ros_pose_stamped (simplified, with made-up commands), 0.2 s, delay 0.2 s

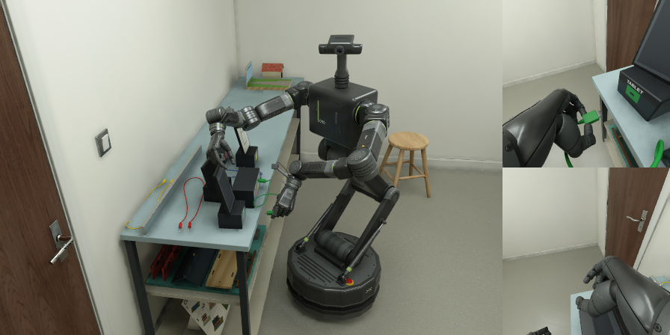R 656 23 287, -18 64 -74, 96 27 0, 17, tips 15 24 124, 15 69 125, 7 44 74, -10 40 66, -22 39 59. L 516 114 28, 33 -32 -89, -73 -68 -3, 6, tips 18 -32 107, 18 -59 108, 6 -45 63, -10 -43 56, -22 -42 51. Base. Camera 1453 1301 1078, -51 -72 -47, -80 60 -5
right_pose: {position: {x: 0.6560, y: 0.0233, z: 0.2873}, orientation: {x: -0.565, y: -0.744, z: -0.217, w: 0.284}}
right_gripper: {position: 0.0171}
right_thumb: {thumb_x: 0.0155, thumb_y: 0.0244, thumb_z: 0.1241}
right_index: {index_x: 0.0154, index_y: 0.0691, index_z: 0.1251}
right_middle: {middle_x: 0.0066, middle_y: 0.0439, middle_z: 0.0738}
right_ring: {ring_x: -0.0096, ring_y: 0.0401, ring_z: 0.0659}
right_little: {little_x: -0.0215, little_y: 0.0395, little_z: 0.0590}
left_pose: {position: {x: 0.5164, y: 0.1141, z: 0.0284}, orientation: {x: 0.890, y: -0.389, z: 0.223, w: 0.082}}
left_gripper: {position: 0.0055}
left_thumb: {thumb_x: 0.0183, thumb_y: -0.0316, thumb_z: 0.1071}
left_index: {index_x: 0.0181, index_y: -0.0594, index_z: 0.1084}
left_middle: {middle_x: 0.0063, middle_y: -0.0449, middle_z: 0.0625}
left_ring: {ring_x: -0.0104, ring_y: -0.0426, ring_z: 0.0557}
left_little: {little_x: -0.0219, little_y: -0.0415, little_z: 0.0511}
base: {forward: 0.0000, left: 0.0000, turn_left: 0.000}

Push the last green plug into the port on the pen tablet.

right_pose: {position: {x: 0.6559, y: 0.0236, z: 0.2872}, orientation: {x: -0.565, y: -0.744, z: -0.217, w: 0.284}}
right_gripper: {position: 0.0167}
right_thumb: {thumb_x: 0.0157, thumb_y: 0.0245, thumb_z: 0.1241}
right_index: {index_x: 0.0153, index_y: 0.0689, index_z: 0.1251}
right_middle: {middle_x: 0.0066, middle_y: 0.0439, middle_z: 0.0740}
right_ring: {ring_x: -0.0096, ring_y: 0.0403, ring_z: 0.0653}
right_little: {little_x: -0.0214, little_y: 0.0395, little_z: 0.0591}
left_pose: {position: {x: 0.4619, y: 0.1437, z: 0.0178}, orientation: {x: 0.890, y: -0.390, z: 0.223, w: 0.082}}
left_gripper: {position: 0.0000}
left_thumb: {thumb_x: 0.0212, thumb_y: -0.0562, thumb_z: 0.0909}
left_index: {index_x: 0.0245, index_y: -0.0331, index_z: 0.0900}
left_ring: {ring_x: -0.0101, ring_y: -0.0425, ring_z: 0.0557}
left_little: {little_x: -0.0213, little_y: -0.0410, little_z: 0.0519}
base: {forward: -0.0001, left: 0.0000, turn_left: 0.000}
